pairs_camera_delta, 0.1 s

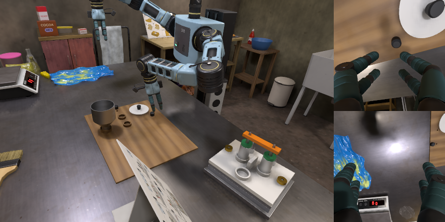R -362 -415 1105, -4 85 53, 34 51 -79, 112, tips 19 -66 131, 19 66 131, -19 66 131, -19 -66 131. L -52 -27 994, 17 82 55, -19 -52 83, 35, tips 19 25 131, 19 -26 131, -19 -25 131, -19 26 131. Base. Camera 578, 4 -85 -53

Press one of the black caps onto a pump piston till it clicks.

R: position x=+0 y=+0 z=+0 | L: position x=-5 y=+6 z=+18 rotation rx=+0.4 ry=+3.9 rz=+2.3 grip=+1 index index_x=+0 index_y=-1 index_z=+0 middle middle_x=+0 middle_y=+0 middle_z=+0 ring ring_x=+0 ring_y=+1 ring_z=+0
